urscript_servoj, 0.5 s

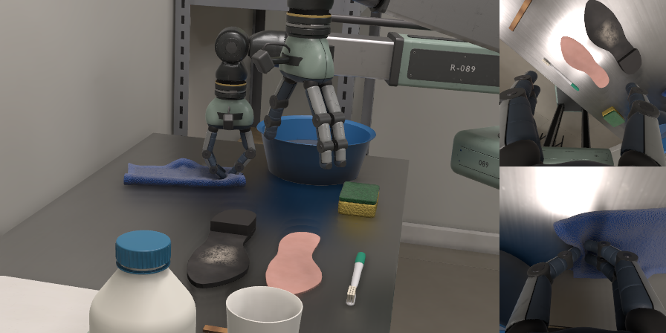R joints 33 92 169 0 -92 -3, 544 -489 20, 0 0 -100, 87 -49 0, 5, tips 0 -12 146, 12 10 146, -12 10 146. L joints -24 106 274 0 -106 114, 659 -104 190, 0 0 -100, 0 -100 0, 126, tips 0 75 145, 12 -74 147, -12 -74 147. Torso joints 633. Camera 1251 701 462, -51 -81 -30, -85 52 4
servoj([0.5713, 1.6085, 0.169, -0.0024, -1.6078, -0.0588]) # right
rq_move(245) # right
set_thumb([0.000, -0.012, 0.146]) # right
set_index([0.012, 0.010, 0.146]) # right
set_middle([-0.012, 0.010, 0.146]) # right
servoj([-0.4219, 1.8510, 0.274, 0.0000, -1.8504, 1.9914]) # left
rq_move(0) # left
set_thumb([0.000, 0.075, 0.145]) # left
set_index([0.012, -0.074, 0.147]) # left
set_middle([-0.012, -0.074, 0.147]) # left
set_torso([0.633])

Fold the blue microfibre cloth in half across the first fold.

servoj([0.5709, 1.6048, 0.175, -0.0025, -1.6063, -0.0585]) # right
rq_move(255) # right
set_thumb([0.000, -0.011, 0.145]) # right
set_index([0.012, 0.002, 0.147]) # right
set_middle([-0.012, 0.001, 0.147]) # right
